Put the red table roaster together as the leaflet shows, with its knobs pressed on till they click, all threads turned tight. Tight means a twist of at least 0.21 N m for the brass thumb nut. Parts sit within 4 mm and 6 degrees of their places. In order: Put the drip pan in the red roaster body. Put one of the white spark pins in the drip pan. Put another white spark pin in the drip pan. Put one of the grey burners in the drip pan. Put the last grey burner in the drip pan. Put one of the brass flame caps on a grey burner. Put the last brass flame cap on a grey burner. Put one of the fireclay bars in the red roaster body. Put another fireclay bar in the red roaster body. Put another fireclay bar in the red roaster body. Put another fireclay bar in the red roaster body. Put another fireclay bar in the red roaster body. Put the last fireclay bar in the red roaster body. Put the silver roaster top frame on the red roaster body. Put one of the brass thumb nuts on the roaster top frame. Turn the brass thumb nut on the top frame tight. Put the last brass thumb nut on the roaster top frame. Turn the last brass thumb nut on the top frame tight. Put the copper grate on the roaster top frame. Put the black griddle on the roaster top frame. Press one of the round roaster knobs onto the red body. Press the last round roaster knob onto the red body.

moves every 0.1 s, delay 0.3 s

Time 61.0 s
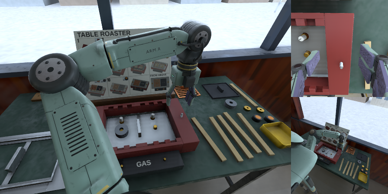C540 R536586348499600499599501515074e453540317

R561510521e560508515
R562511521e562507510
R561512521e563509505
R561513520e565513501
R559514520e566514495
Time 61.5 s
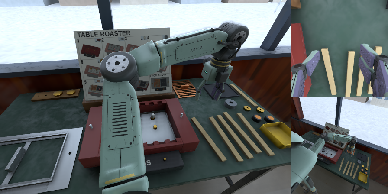C540 R569589358499600498599501515074e485545330

R557514520e567512487
R547512517e560509483
R534509512
R517505507
hold
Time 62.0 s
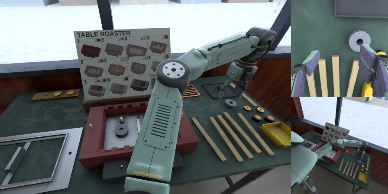C540 R601595368500600498599501515074e522551329

R499501503
hold
hold
R499509500
R499519500
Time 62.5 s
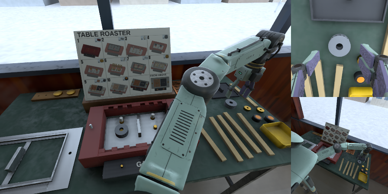C540 R610597371500600499599500515074e535553324

R500527500
R501527500
R500523500
R499516500e494504503
R500508500
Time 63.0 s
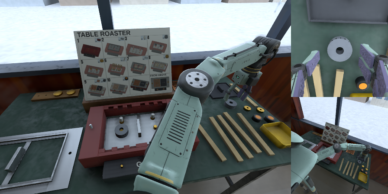C540 R610604371500600500599500515074e533556326

hold
hold
R500500500500500500466
hold
hold
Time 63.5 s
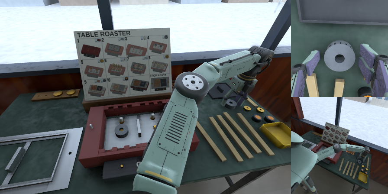C540 R610611371500600500599500515074e532559327

hold
hold
hold
hold
hold
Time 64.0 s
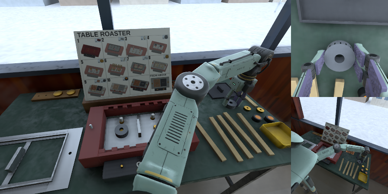C540 R610611371500600500599500515052e532559327

hold
hold
hold
hold
R500490500
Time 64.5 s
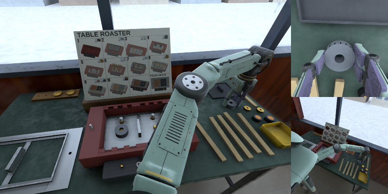C540 R610611371500600500599500515052e532559327

R498481500
R486478498
R472480498
R455480498e447482511
R442478496e435479509
R437479494e433482505
